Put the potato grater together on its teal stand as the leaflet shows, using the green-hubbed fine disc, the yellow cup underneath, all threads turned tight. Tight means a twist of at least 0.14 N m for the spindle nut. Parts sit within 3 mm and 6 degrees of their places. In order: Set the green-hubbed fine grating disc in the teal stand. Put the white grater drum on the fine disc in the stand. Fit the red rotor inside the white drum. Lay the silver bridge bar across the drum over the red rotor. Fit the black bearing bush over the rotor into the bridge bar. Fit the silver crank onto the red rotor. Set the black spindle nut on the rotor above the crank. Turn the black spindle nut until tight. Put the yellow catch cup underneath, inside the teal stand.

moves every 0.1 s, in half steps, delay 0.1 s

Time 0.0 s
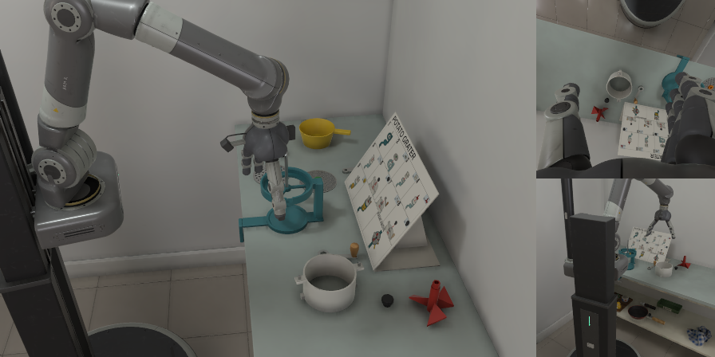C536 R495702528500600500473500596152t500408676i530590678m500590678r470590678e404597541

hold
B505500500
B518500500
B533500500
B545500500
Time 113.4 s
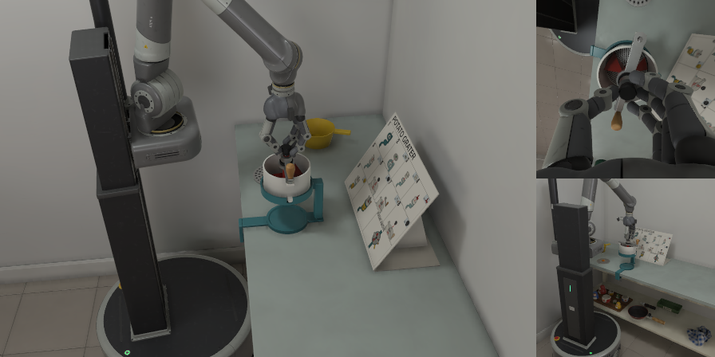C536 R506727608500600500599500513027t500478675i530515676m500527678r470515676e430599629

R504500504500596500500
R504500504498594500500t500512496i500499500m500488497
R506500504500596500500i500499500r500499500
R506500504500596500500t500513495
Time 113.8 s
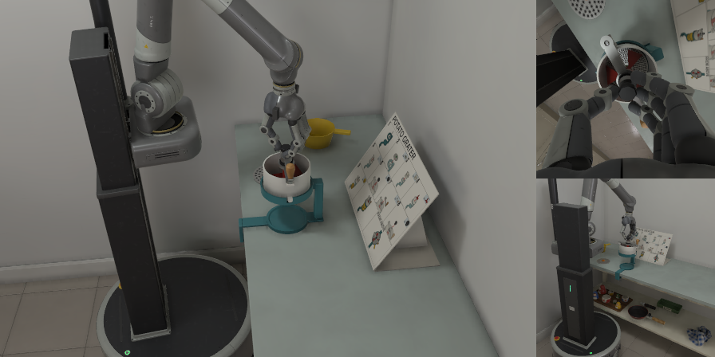C536 R506727609500600500582500442027t500477675i530516676m500527678r470517676e430599630

R506500502500596500500
R506500500500596498500t500512496
R506500500498596498500
R506500498500594500500
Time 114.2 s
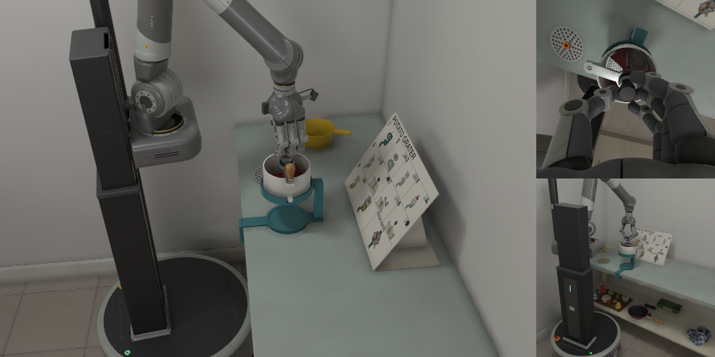C536 R506727609500600500521500402027t500478675i530515676m500527678r470516676e430599630

R506500498500594500500
R506500496500596500500t500510496i500501500m500488497r500501500
R506500496500596500500m500489497
R504500496500596500500
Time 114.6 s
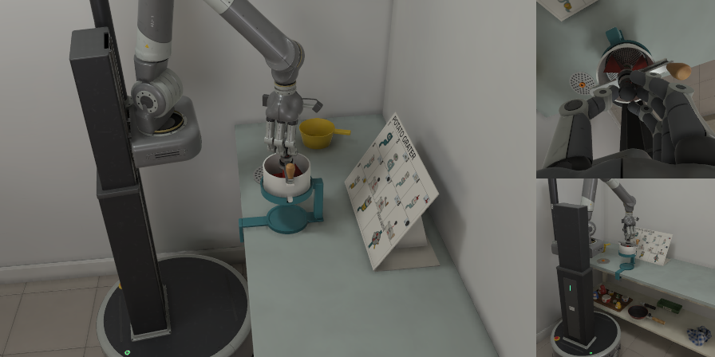C536 R507727609499600500450500414027t500478675i530516676m500528678r470516676e431599630

R504500494500596500500m500488497
R502500494498596500500t500511496
R502500494498596500500t500512496i500499500m500487497r500499500
R500500494500596498500
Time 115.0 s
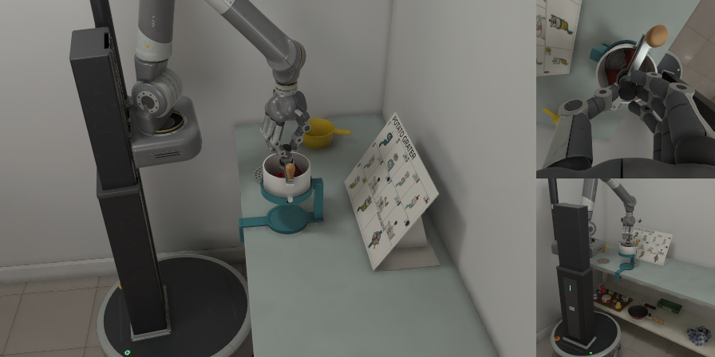C536 R508727609499600500404499471027t500478675i530516676m500528679r470517676e431599630

R500500494500596498500
R498500496500578500500t500511496
R498500498500538500500
Rt500509497i500501500m500488497r500501500
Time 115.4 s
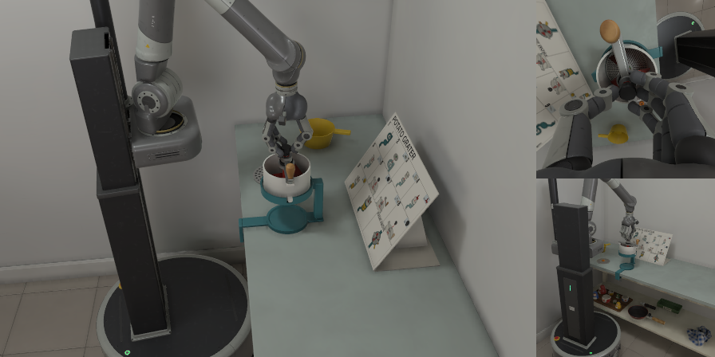C536 R508727608500600500403500524027t500478675i530515676m500528679r470516676e431599630

hold
hold
R496500500500496500500t500505498m500494498
R494500500500492500500t500501500i500499500m500499500r500499500
R496500500500486500500t500499500i500501500m500501500r500501500
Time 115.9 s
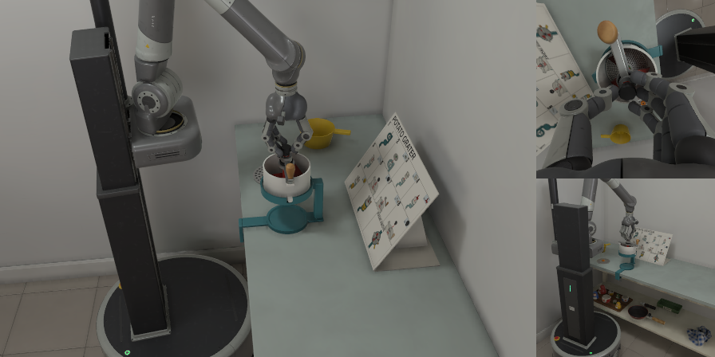C536 R507727609500600500403500522028t500476676i530516676m500528679r470517676e431599630

R496500500500476500500t500498500i500502500m500503500r500502500
R498500500500446500500t500497499i500504500m500504500r500504500
R498500500500416500500t500494500i500509501m500506500r500508501
R500500500500406500500t500494499i500509501m500502499r500509501
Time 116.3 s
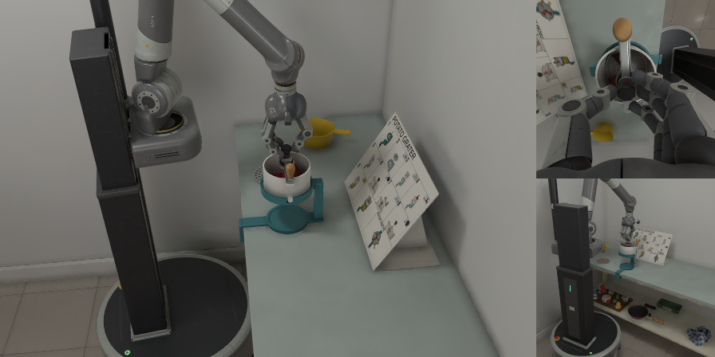C536 R507727608500600500402500482036t500473676i530520676m500532679r470520676e431599630

R500500500500404500500t500495500i500508501m500498499r500508501
R500500500500404500500t500498500i500505501r500505501
R500500500500404500500i500503501m500497500r500503501
R500500500500404500500i500502501
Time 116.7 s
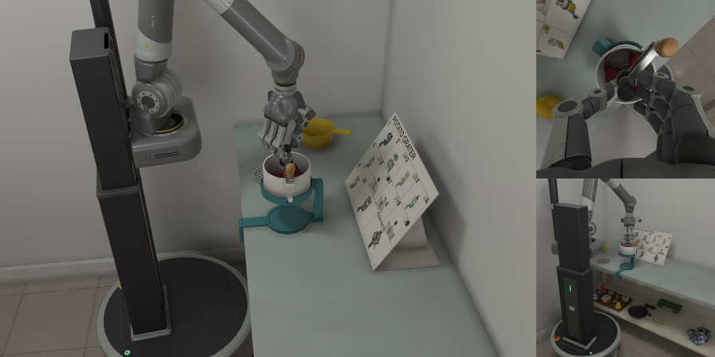C536 R507727608500600500440500420038t500469676i530528677m500530678r470528677e431599630

R500500500500404500500
R500500500500404500500
R500500500500404500500
R500500500500404500500
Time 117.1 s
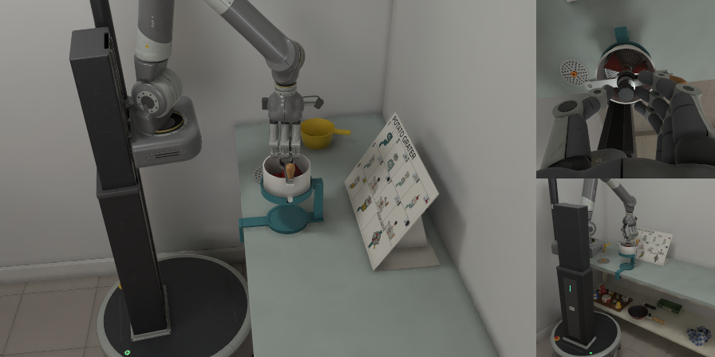C536 R507727609500600500510500401037t500469676i530529678m500529678r470528678e431599630

R500500498500404500500
R500500498500404500500
R500500500500406500500
R500500502500404500500
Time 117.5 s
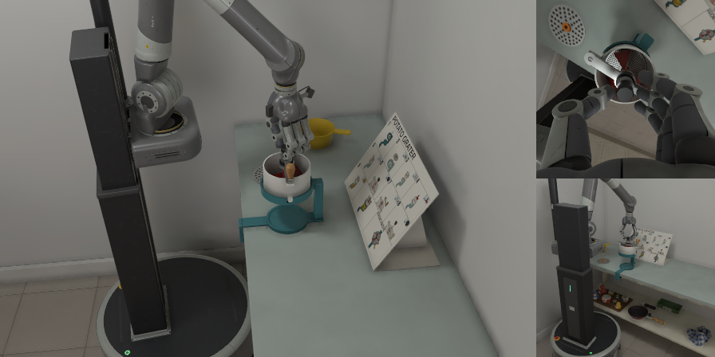C536 R507727608500600500575500434037t500469676i530529678m500529678r470528678e431599630

R498498500500404500500
R498498498500404500500
R500500500500404500500
R502500500500404500500
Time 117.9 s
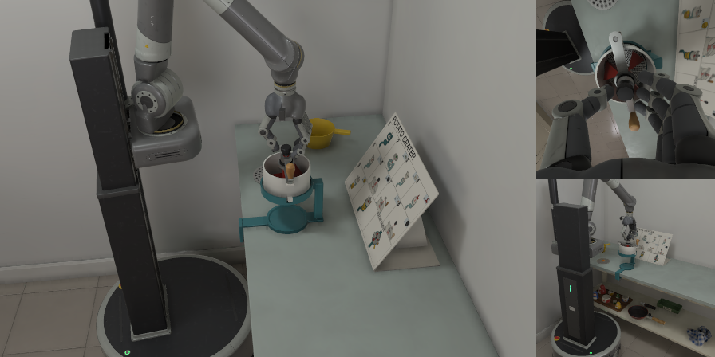C536 R507727608500600500600500502037t500469676i530529678m500529678r470528678e430599630

R500500500500404500500
R500500500500404500500
R500500500500404500500
R500500500500404500500
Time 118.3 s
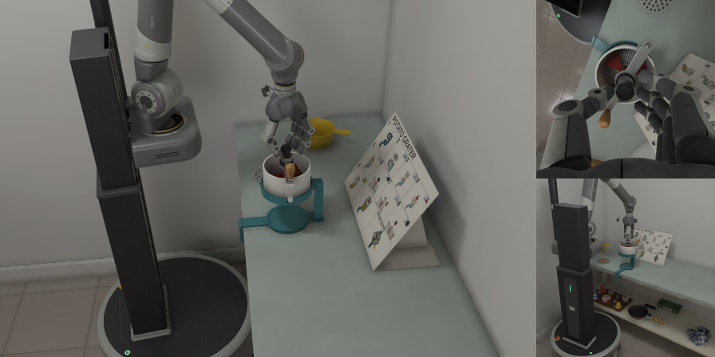C536 R507727608500600500572500570037t500469676i530529678m500529678r470528678e430599630

R500500500500404500500
R500500500500404500500
R500500500500404500500
R500500500500404500500
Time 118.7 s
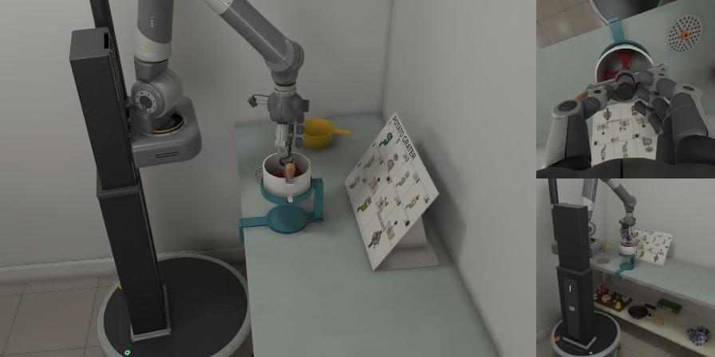C536 R507727608500600500506499600037t500469676i530529678m500529678r470528678e430599630

R500500500498404500500
R500500500498424500500
R500500500500462500500
hold
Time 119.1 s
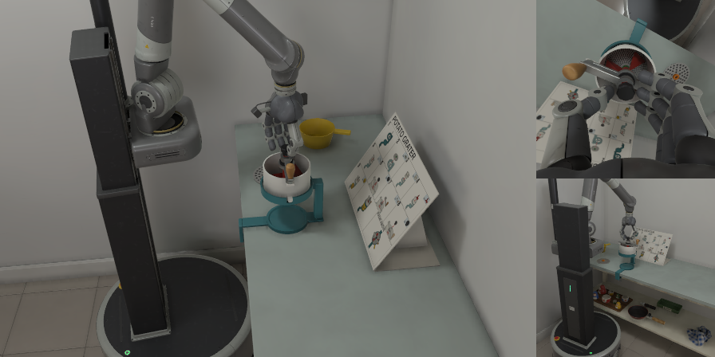C536 R507727609500600500453500588037t500469676i530529678m500529678r470528678e430599630

hold
hold
R500500498500504500500t500504500i500495500m500495500r500496500
R502500496500506500500
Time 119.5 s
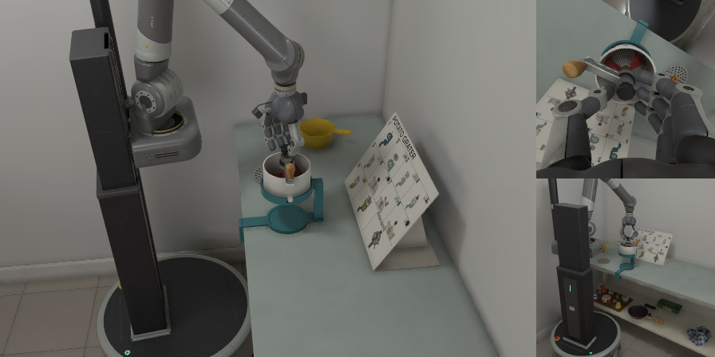C536 R507727608500600500454500589036t500469676i530528678m500528678r470528678e430599629

R502500498500506500500t500504500i500495500m500495500r500496500
R500500500500508500500t500504500i500495500m500500499r500496500
R500500498500512500500t500504500m500500499r500496500
R500500498500522500500t500504500
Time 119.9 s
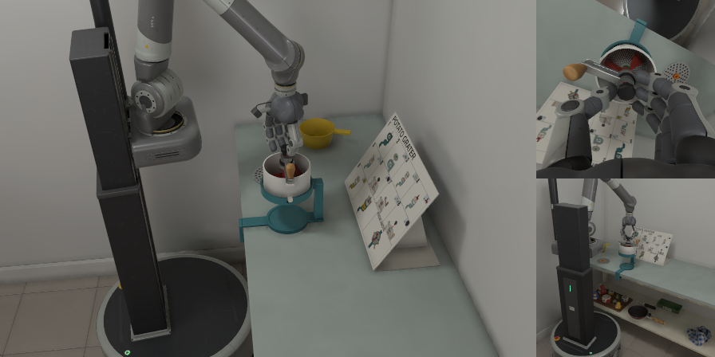C536 R507727608500600500460500592030t500474676i530522678m500527678r470523678e431599629

R500500500500552500500t500505498i500498499m500495499
R498500500500580500500t500516494i500492497m500488498r500493498
R498500500500594500500t500526488i500487495m500483495r500488495
R498500502500596500500
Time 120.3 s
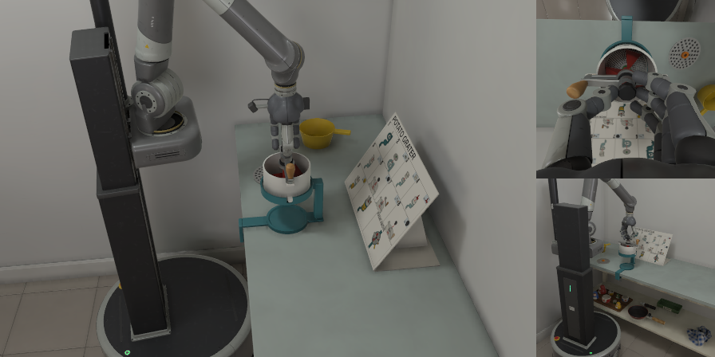C536 R507727608500600500513500599026t500478675i530515676m500527678r470516676e431599630

R498498504500596500500t500524490i500492498m500482495r500492498
R498498506500596500500t500520492i500497500r500498500
R500498506500596500500t500516494i500501501m500483496r500501501
R502498508500596500500t500513495i500503501m500486496r500503501
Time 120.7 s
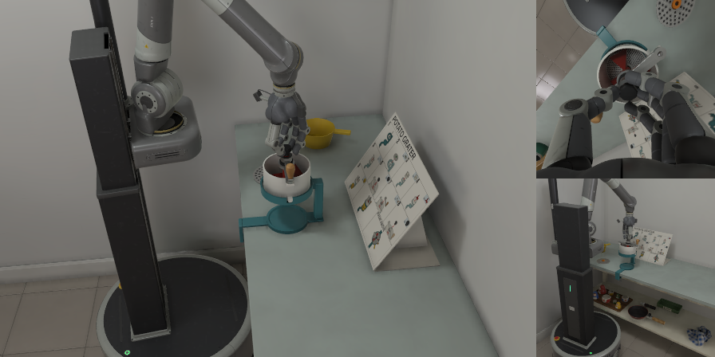C536 R506727607500600500577500564026t500479675i530508674m500528678r470509674e430599630

R502498506500596500500t500510496i500505502m500488497r500505502
R502500506500596500500t500508497i500505502m500489498r500505502
R504500506500596500500t500507498i500505502m500490498r500505502
R504500504500596500500m500490498
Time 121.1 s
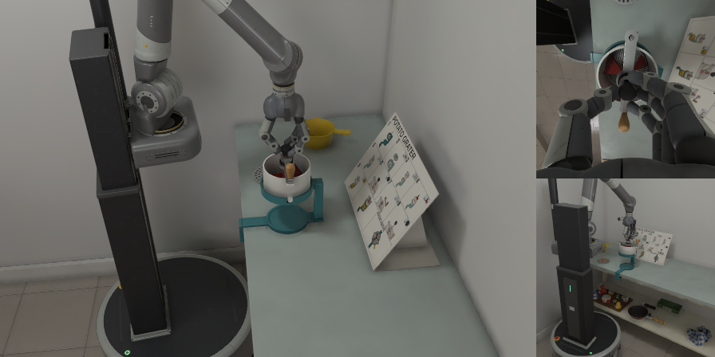C536 R506727608500600500600500494027t500477675i530513676m500527678r470515676e430599630

R504500504500594500500
R504500504500596500500
R504500504500596500500
R506500502500596500500
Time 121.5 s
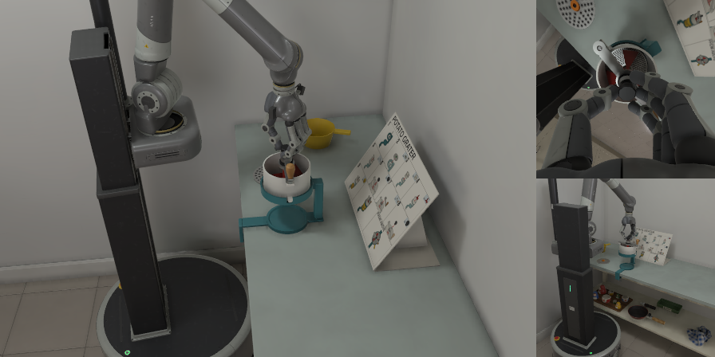C536 R506727609500600500570500428027t500477676i530515676m500527679r470516677e430599631

R506500502500596500500
R506500500500594500500
R506500500500594498500
R506500500500596498500
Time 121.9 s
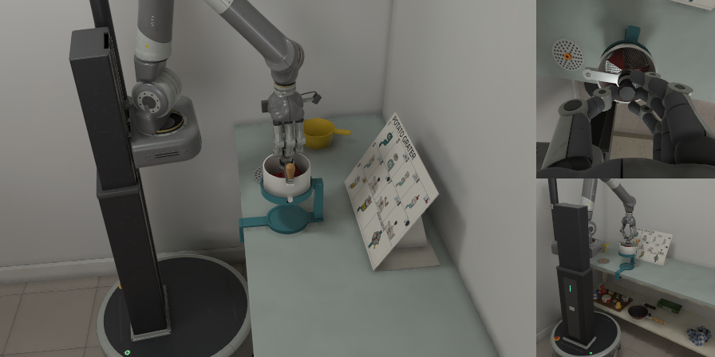C536 R507727609500600500503500400027t500477676i530515676m500527679r470516677e431599631

R506500498500596500500t500508497
R506500498500596500500
R504500498500596500500t500507497
R504500496500596498500
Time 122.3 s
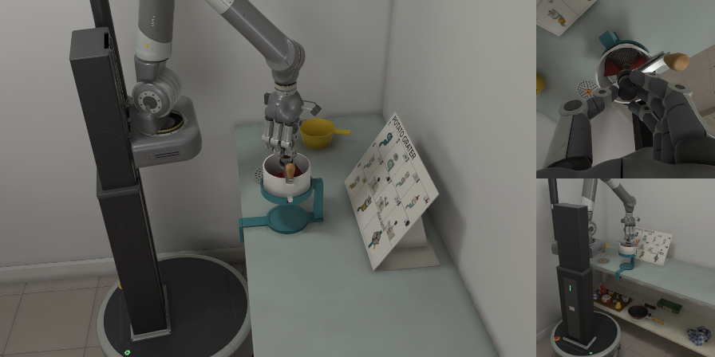C536 R507727609499600500435500424027t500477675i530515676m500527679r470516677e431599631

R504500496500596498500
R502500496500596500500t500508497m500490497
R502500496500596500500t500509497i500499500
R502500496500596500500t500510497m500489497r500499500
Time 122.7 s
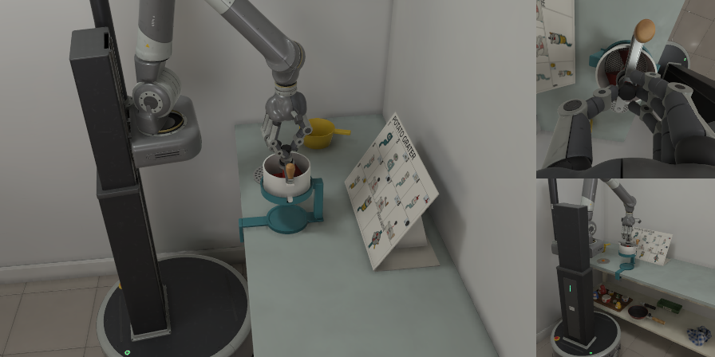C536 R507727609500600500401500489027t500477675i530515676m500527679r470516677e431599631

R500500496500576500500
R500500498500538500500t500510497m500488497
hold
Rt500508498m500489497
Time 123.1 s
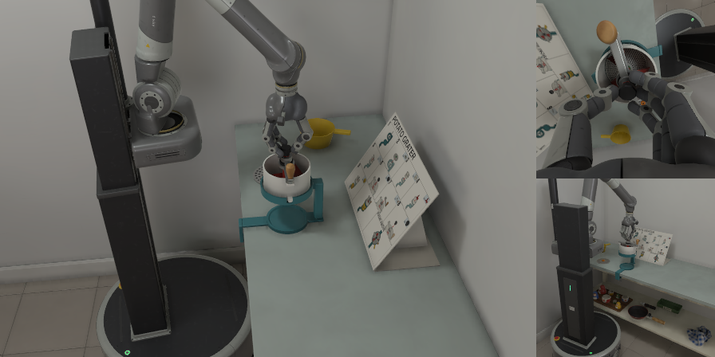C536 R508727609500600500403500525027t500477675i530514676m500527679r470516676e432599631

Rt500507498m500490497
Rt500504499m500494499
R496500500500496500500t500501500m500499500
R496500500500490500500t500499500i500502500m500501500r500502500
R496500500500484500500t500498500i500503500m500503500r500503500
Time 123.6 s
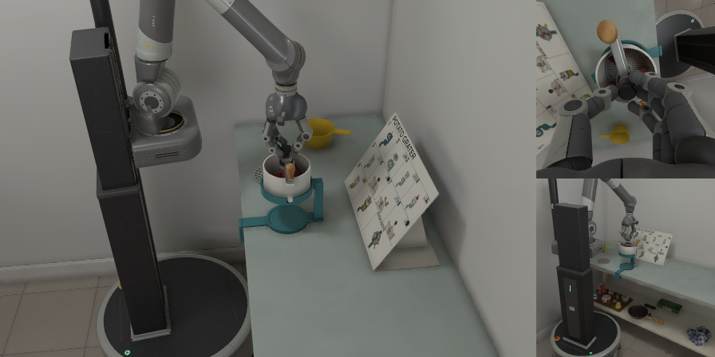C536 R507727608500600500402500521029t500475676i530514676m500528679r470516676e431599631

R498502500500466500500t500497499i500505500m500504500r500505500
R498502500500434500500t500494500i500511501m500506500r500509501
R500500500500412500500t500494499i500511501m500502499r500509501
R500498500500406500500t500495500i500509501m500498499r500508501
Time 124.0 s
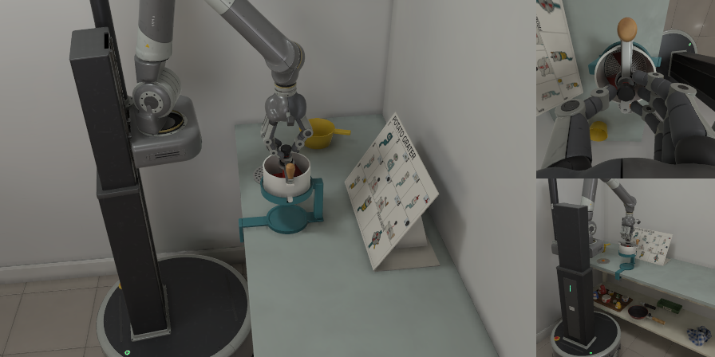C536 R507727608500600500403500475039t500470676i530523677m500532679r470524677e431599631

R500500500500404500500t500498500i500505501
R500500500500404500500
R500500500500404500500
R500500500500404500500i500501500
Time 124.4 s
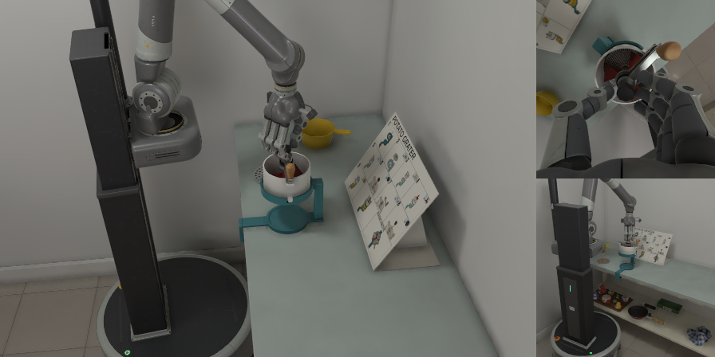C536 R507727608500600500445500416038t500468676i530528678m500530678r470528678e431599631

R500500502500404500500
R500498502500404500500
R500498500500404500500r500501500
R500500498502404500500
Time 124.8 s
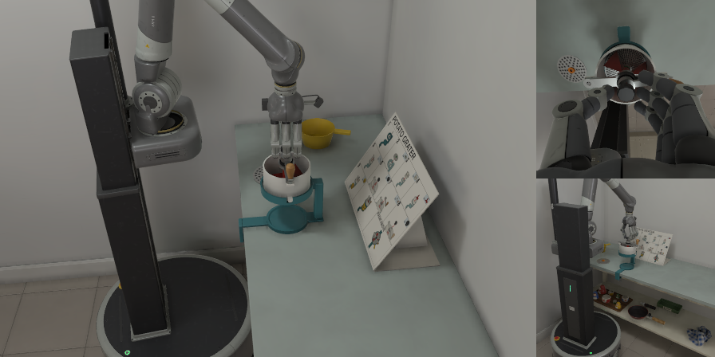C536 R507727609500600499517499401038t500468676i530529678m500530678r470528678e431599631

R500500498502404500500
R500500500500404500500
R500500502500404500500
R500500500500404500500
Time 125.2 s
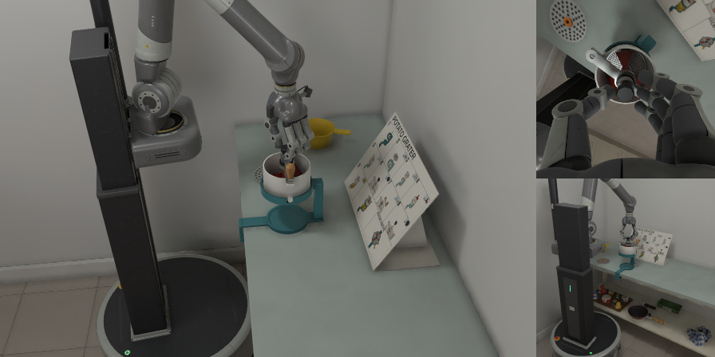C536 R507727609500600500580500440038t500468676i530529678m500530678r470529678e431599631

R500500498500404500500
R500500500500404500500
R500500502500406500500
R500500500500404500500
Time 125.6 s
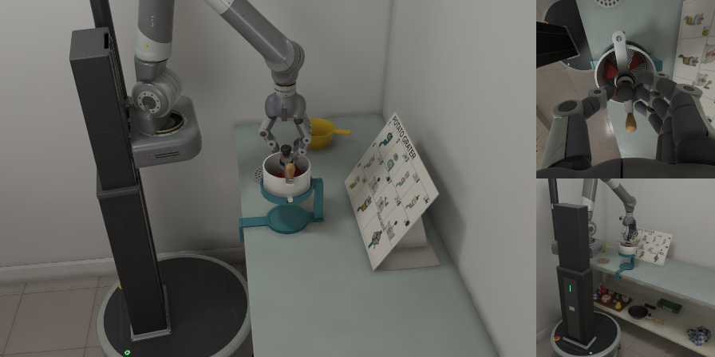C536 R507727609500600500600500509038t500468676i530529678m500530678r470529678e431599630

R500500498500404500500
R500500500500404500500
R500500500500404500500
R500500500500404500500
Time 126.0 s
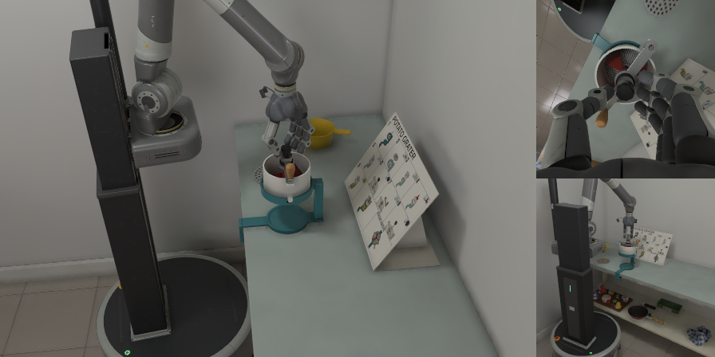C536 R507727608500600500566500575038t500468676i530529678m500530678r470529678e431599630

R500500500500404500500
R500500500500404500500
R500500500500404500500
R500500500500404500500
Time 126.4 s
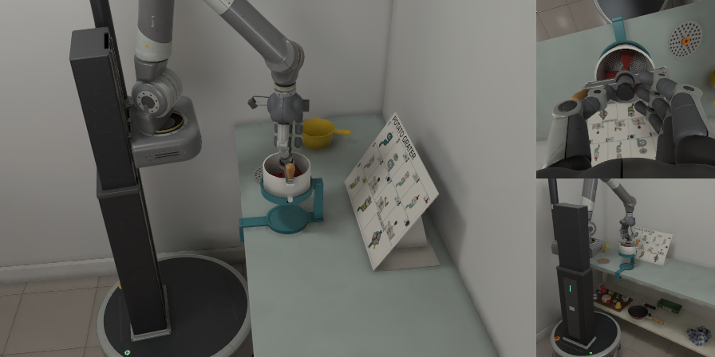C536 R507727608500600500498500600038t500468676i530529678m500530678r470529678e431599630

R500500500500408500500
R500498500500438500500
R500498500500476500500
R500500500
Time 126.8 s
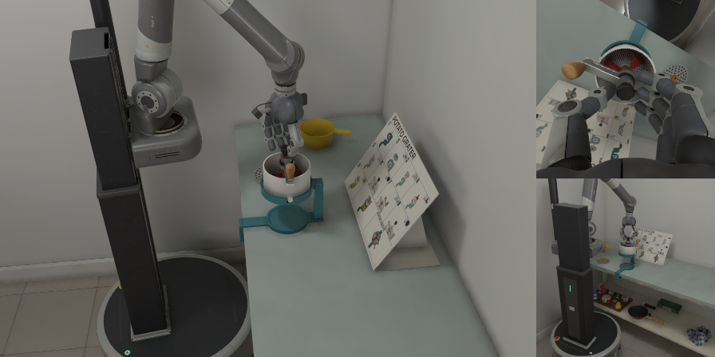C536 R507727609500600500453500588038t500468676i530529678m500530678r470529678e431599630

hold
Rt500502500i500498500m500498500r500498500
R500500498500504500500t500505500i500495500m500495500r500496500
R502500496500506500500
R502500496500506500500t500505500i500495500m500495500r500496500
